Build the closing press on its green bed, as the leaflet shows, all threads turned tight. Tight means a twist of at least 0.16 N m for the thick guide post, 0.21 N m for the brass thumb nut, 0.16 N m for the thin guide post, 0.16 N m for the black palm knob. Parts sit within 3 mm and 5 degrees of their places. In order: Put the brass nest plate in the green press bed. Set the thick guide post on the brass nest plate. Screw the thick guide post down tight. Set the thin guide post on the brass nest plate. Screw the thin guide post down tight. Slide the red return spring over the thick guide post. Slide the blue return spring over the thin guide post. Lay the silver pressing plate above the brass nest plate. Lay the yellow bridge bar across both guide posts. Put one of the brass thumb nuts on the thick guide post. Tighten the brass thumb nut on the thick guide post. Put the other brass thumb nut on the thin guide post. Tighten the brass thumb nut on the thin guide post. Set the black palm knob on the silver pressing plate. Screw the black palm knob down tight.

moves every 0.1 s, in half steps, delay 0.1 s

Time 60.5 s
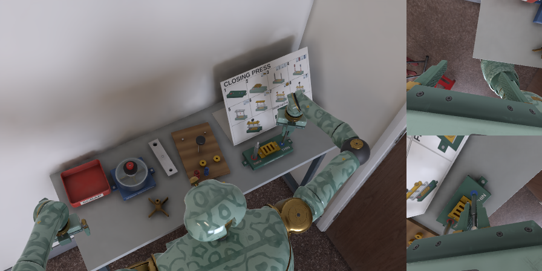C558 R597866481500600498599500484012e634796421 L405834359500600500591500542110e413751292

R498508499
R499510497
R500508500
hold
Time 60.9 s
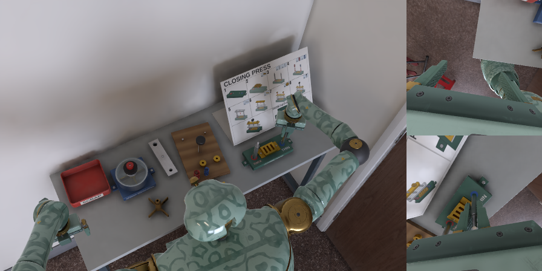C558 R597869481500600498599500484012e634797421 L405834359500600500591500542110e413751292

R503500499502500501500
hold
hold
R501502498500550500500e499496502
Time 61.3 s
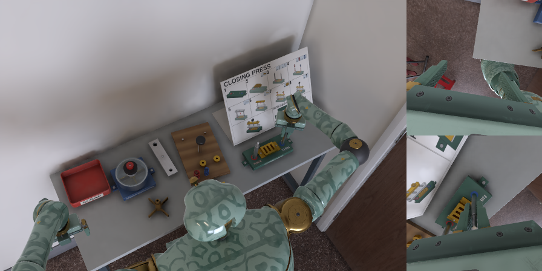C558 R597869481500600498599500484012e634797421 L405834359500600500591500542110e413751292

R503502499500598500500
R503502499500614500500
R503502499500616500500
R503502499500616500500
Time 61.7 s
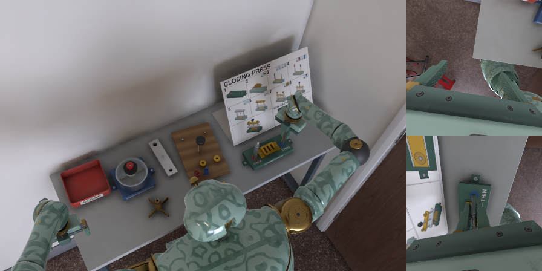C558 R597869481499600499557500418012e635797421 L405834359500600501591500542110e413751292

R503502499500616500500
R503502499500616500500
R503502499500616500500e504498497
R503502499500616500500
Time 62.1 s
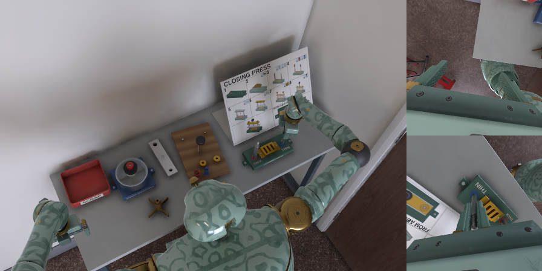C558 R597869481499600500483500401012e635798420 L405834359500600501591500542110e413751292

R501502498498616499500
R501502498498616499500
R501502498500616500500
R501502498498616499500
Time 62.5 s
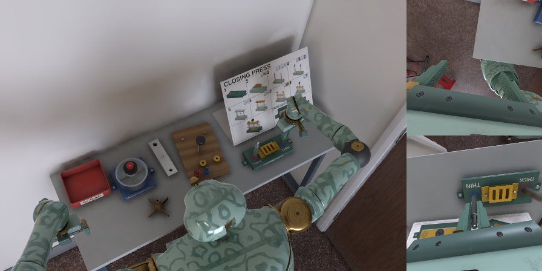C558 R597869481500600501413501451012e636799420 L405834359500600501591500542110e413751292

R501502498498616499500
R501502498500616500500
R501502498498616499500e495496504
R501502498498616499500
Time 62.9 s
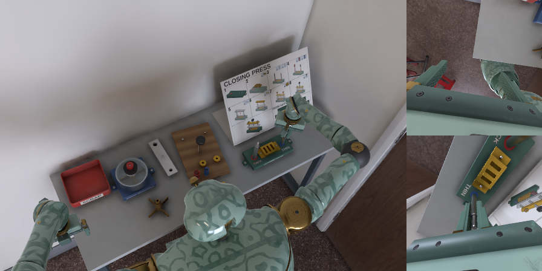C558 R597869481501600501411501546012e635799420 L405834359500600500591500542110e413751292

R501502498500614500500
R501502498499616502500
R501502498497616501500
R501502498499616502500
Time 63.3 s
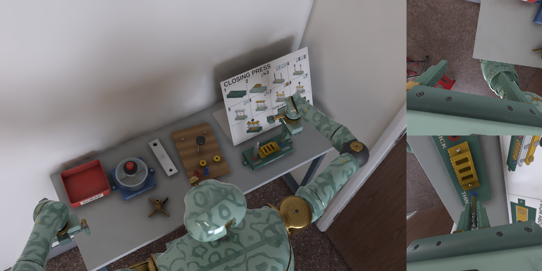C558 R597869481502600500469500595012e635800420 L405834359500600501591500542110e413751292

R501502498499616502500
R501502498499616502500e498498504
R501502498499616502500
R503502499499616502500
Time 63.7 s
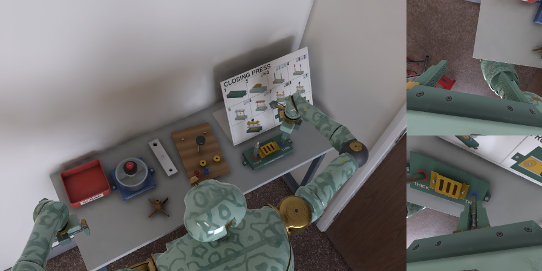C558 R597869481502600499554500584012e635800421 L405834359500600501591500542110e413751292

R503502499499608502500
R501502498500566500500
R501502498500522500500
hold
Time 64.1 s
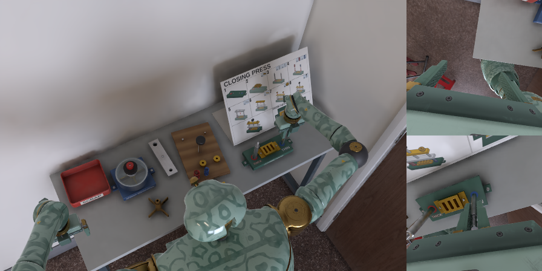C558 R597869481501600498593500537012e635801421 L405834359500600501591500542110e413751292

hold
R500498500500500500500
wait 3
R500500500500500500512
hold
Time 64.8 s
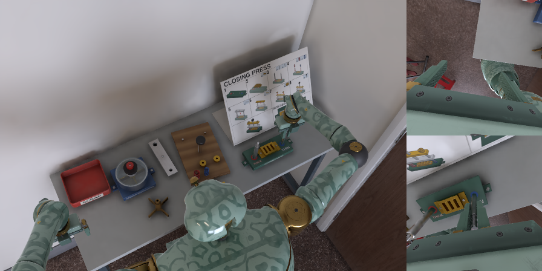C558 R597869481501600498593500536012e635801421 L405834359500600501591500542110e413751292

hold
hold
R501498498500482500500
R501500498502440501500
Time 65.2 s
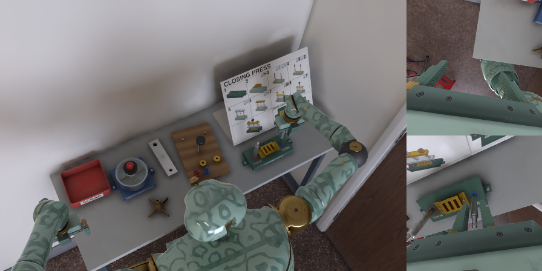C558 R597869481501600498592500538024e634801421 L405834359500600501591500542110e413751292

R501502498501406503500
R501500498500394500500
R501498498500392500500
R501500498500390500500
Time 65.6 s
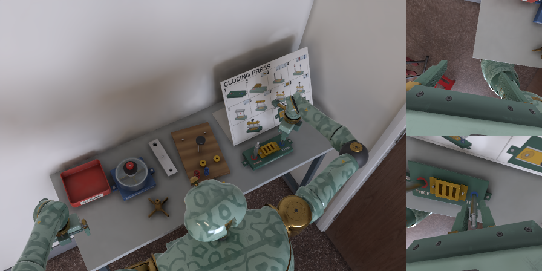C558 R597869481501600499537501593024e635801421 L405834359500600500591500542110e413751292

R500500500502392501500
R500500500501392503500e499492502
R500498500500392500500
R500498500500392500500
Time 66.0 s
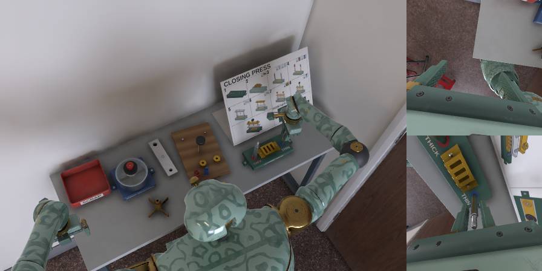C558 R597869481501600499466501594024e635800420 L405834359500600501591500542110e413751292

R501500498500392500500
R501500498500392500500
R500498500500392500500
R500498500499392502500
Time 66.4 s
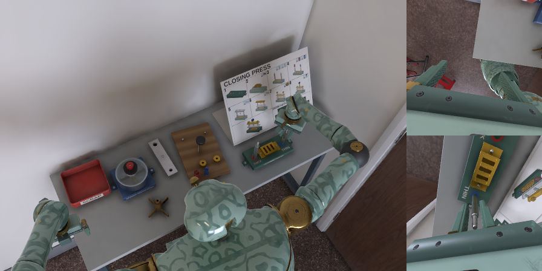C558 R597869481501600500404501529024e635800421 L405834359500600501591500542110e413751292

R500500500499392502500e500492500
R501500498502392501500
R500498500502390501500
R501498498500392500500
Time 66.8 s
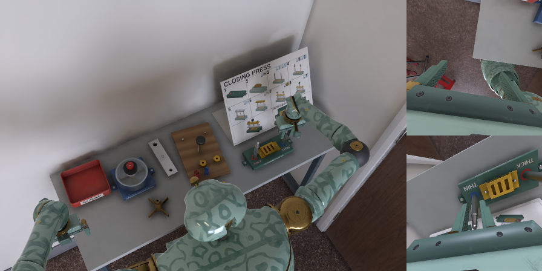C558 R597869481500600500409500458024e635799420 L405834359500600500591500542110e413751292

R500500500500392500500
R500500500500392500500
R501500498500392500500
R501498498500392500500e500490500
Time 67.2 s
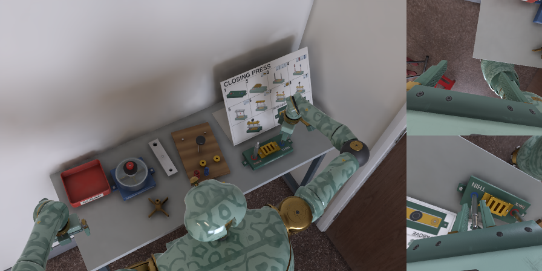C558 R597869481501600500470500405024e635799421 L405834359500600500591500542110e413751292

R501498498500392500500
R500498500500392500500
R500500500500392500500
R500500500500392500500
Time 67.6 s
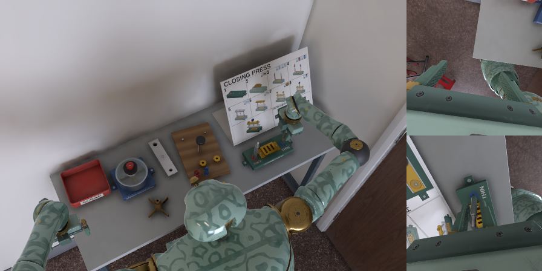C558 R597869481501600500558499419024e635798421 L405834359500600500591500542110e413751292

R500500500500392500500
R500498500500392500500
R501498498500408500500e498492504
R501500498500450500500
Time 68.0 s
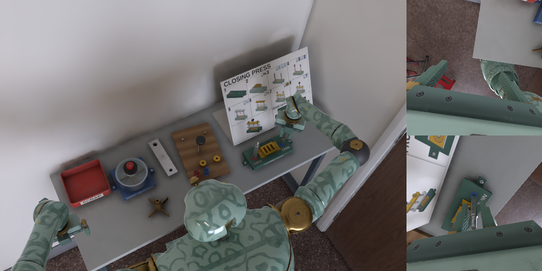C558 R597869480501600500599499483024e635797421 L405834359500600501591500542110e413751292

hold
hold
R500498500500502500476
hold
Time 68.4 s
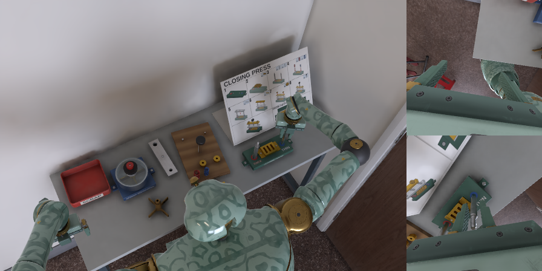C558 R597869481501600500599499489012e634796421 L405834359500600500591500542110e413751292

R503498499500500500500
hold
R501498498500504500500
R501498498500540500500
R501498498500586500500
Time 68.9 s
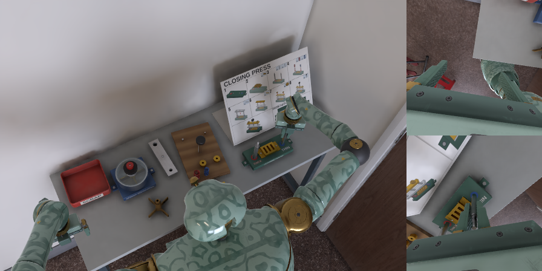C558 R597869481501600500599499488012e634796421 L405834359500600500591500542110e413751292

R501498498500610500500
R501498498500616500500
R501498498500616500500
R501498498500616500500
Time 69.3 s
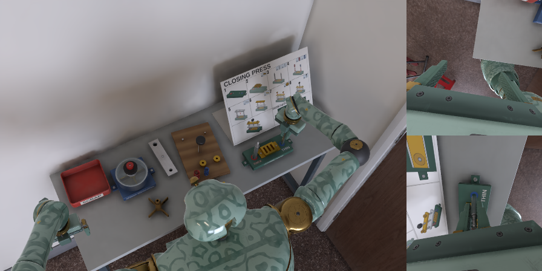C558 R597869481501600500556500417012e635798421 L405834359500600500591500542110e413751292

R501498498500616500500e499498502
R501498498500616500500
R501498498500618500500
R501498498500618500500
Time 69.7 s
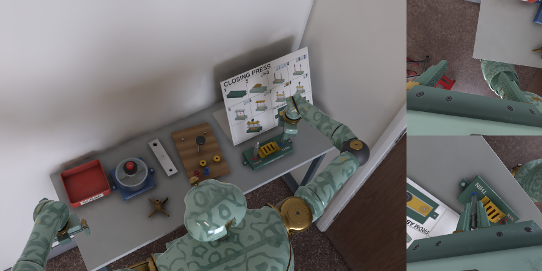C558 R597869481501600500470500404012e635798421 L405834359500600500591500542110e413751292

R501498498500616500500
R501498498500616500500
R501498498500616500500
R501498498500616500500e498498504
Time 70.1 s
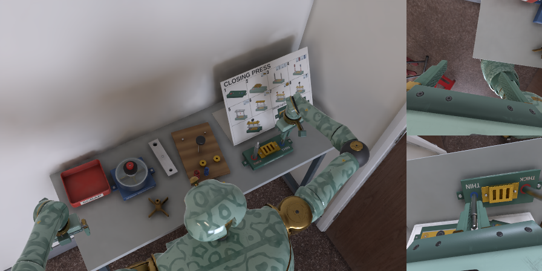C558 R597869481501600500412500453012e635799420 L405834359500600500591500542110e413751292

R501498498500616500500
R501498498500616500500
R501498498500616500500
R501498498500616500500
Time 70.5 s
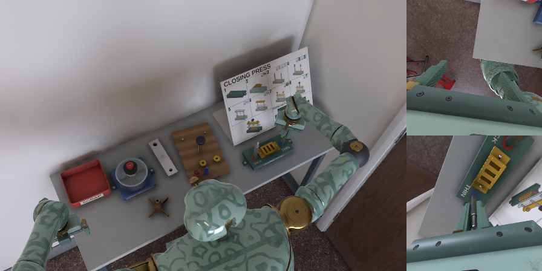C558 R597869481500600500408501539012e635800420 L405834359500600500591500542110e413751292

R501498498500616500500
R501498498500616500500
R501498498500616500500e499498502
R503498499500616500500
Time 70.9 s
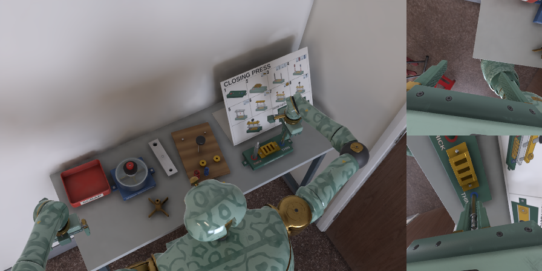C558 R597869481500600500472500596012e635801420 L405834359500600500591500542110e413751292

R503498499500616500500
R501498498500616500500
R501498498500616500500
R503498499500614500500
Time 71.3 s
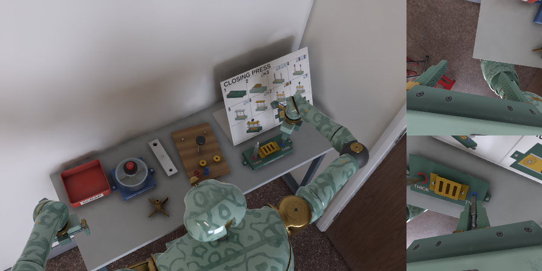C558 R597869481500600500557500582012e635801420 L405834359500600500591500542110e413751292

R503498499500578500500
R503498499500530500500
hold
hold
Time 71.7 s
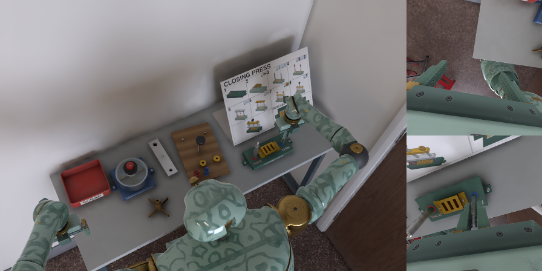C558 R597869481500600500592500539012e635802420 L405834359500600500591500542110e413751292

R501500498500500500500
hold
hold
hold
R501500498500498500512
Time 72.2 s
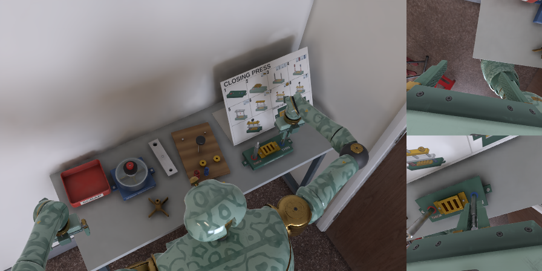C558 R597869481500600500592500538012e635802420 L405834359500600500591500542110e413751292

hold
hold
R500498500
R500498500500488500500
R500498500500444500500
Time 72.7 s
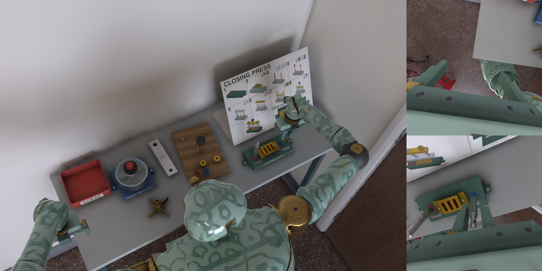C558 R597870480500600500592500539024e635802420 L405834359500600500591500542110e413751292

R500498500500404500500
R500498500500386500500
R500498500500384500500
R500500500500384500500
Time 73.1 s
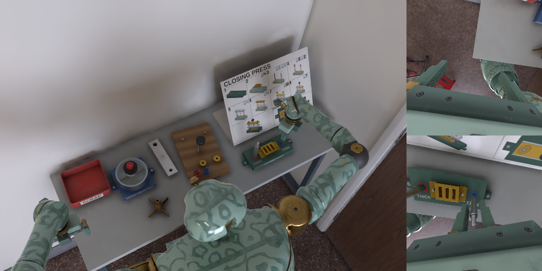C558 R597869481500600500553500585024e635802420 L405834359500600501591500542110e413751292

R501500498500382500500
R501498498500382500500e500492500
R500498500500384500500
R500498500502384501500
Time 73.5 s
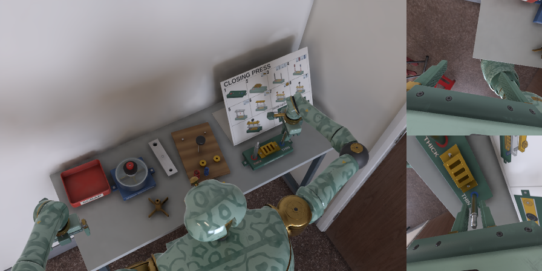C558 R597869480501600499467501594024e635801420 L405834359500600500591500542110e413751292

R500500500500384500500
R500500500500384500500
R500500500500382500500
R501498498500382500500e499492502
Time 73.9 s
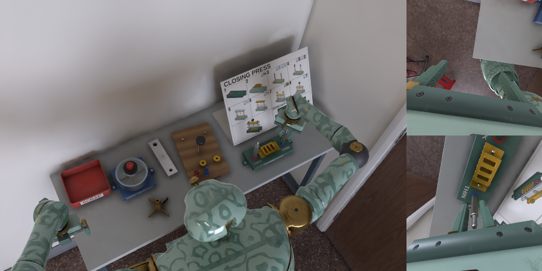C558 R597869481501600499406501534024e635801420 L405834359500600500591500542110e413750292

R501498498500384500500
R498498499501384503500
R500500500501384503500
R501500498500384500500
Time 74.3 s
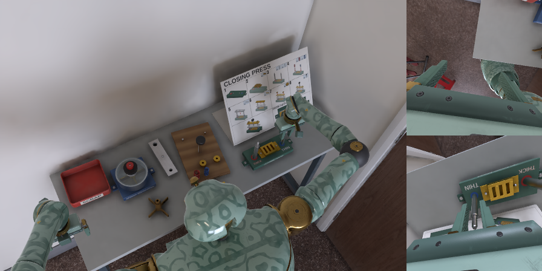C558 R597869481500600499415500448024e635800420 L405834359500600501591500542110e413750292

R501500498501384498500
R500498500500382500500e499492502
R500498500500382500500
R500498500500384500500
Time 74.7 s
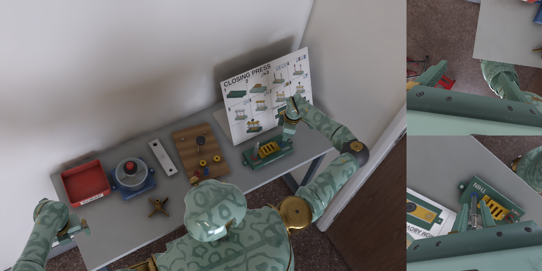C558 R597869480501600500487500401024e635799421 L405834359500600501591500542110e413751292

R501500498500384500500
R501498498499384502500
R500498500499384502500
R500500500500384500500e500490500
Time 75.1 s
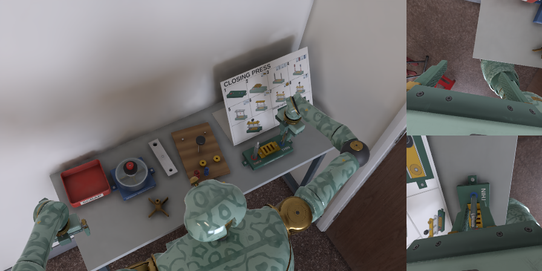C558 R597869480500600499569499428024e635799421 L405834359500600501591500542110e413751292

R500500500500394500500
R500498500500438500500
R501500498500480500500
R501500498
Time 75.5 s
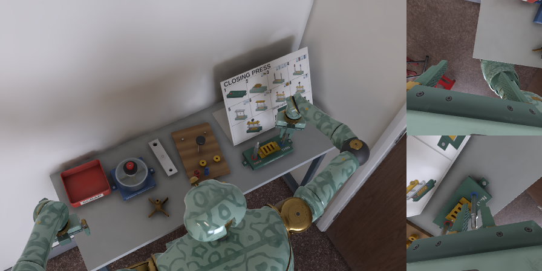C558 R597869481500600499600500490024e635797421 L405834359500600500591500542110e413751292

hold
R500498500500500500476
hold
hold
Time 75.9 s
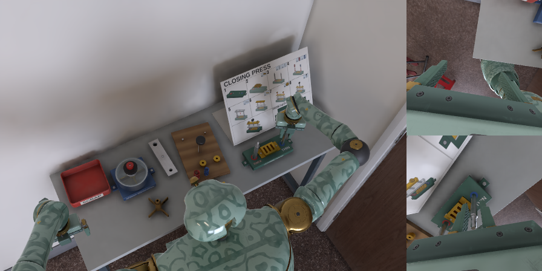C558 R597869481500600499600500492019e635797421 L405834359500600500591500542110e413751292

hold
R501500498500512500500
R501500498500556500500
R501500498500596500500
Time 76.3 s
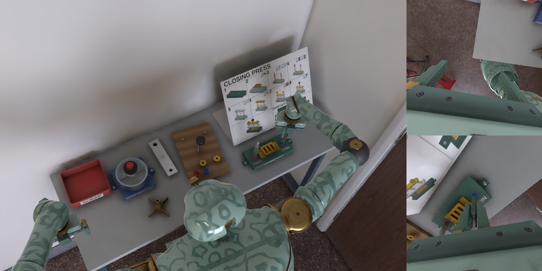C558 R597869481500600499599500489012e635798421 L405834359500600501591500542110e413751292

R503500499500612500500
R503500499500616500500
R501500498500618500500
R501500498500618500500
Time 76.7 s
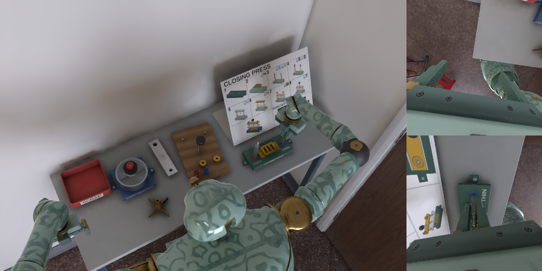C558 R597869481500600500561500421012e635799421 L405834359500600500591500542110e413751292

R501500498500616500500e499496502
R501500498500616500500
R501500498500616500500
R503500499500618500500
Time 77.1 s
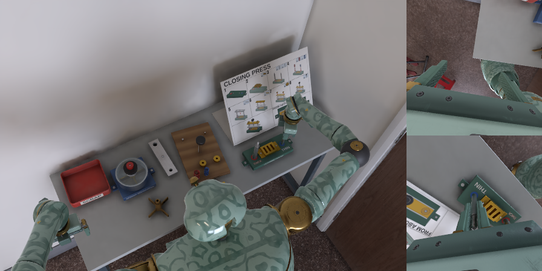C558 R597869481500600500476500403012e635799420 L405834359500600501591500542110e413751292

R501500498500618500500
R501500498500616500500
R501500498500616500500
R501500498500616500500
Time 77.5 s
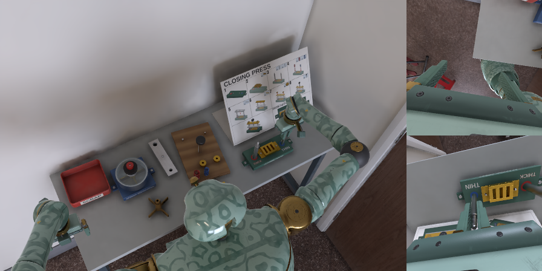C558 R597869481500600500405501468012e635800420 L405834359500600500591500542110e413751292

R501500498499616502500
R501500498499618502500e499496502
R501500498500618500500
R501500498500616500500
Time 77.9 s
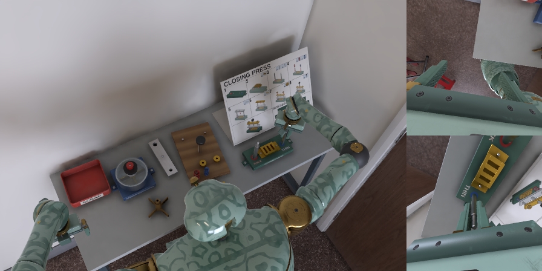C558 R597869481501600500410500544012e635800420 L405834359500600500591500542110e413751292

R501500498499616502500
R501500498499616502500
R501500498500616500500
R501500498500618500500
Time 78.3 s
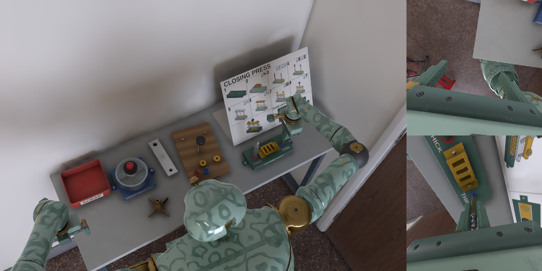C558 R597870481501600500488500599012e635802420 L405834359500600500591500542110e413751292

R501500498499618502500
R503498499500616500500
R501498498500616500500e500498500
R501498498500606500500
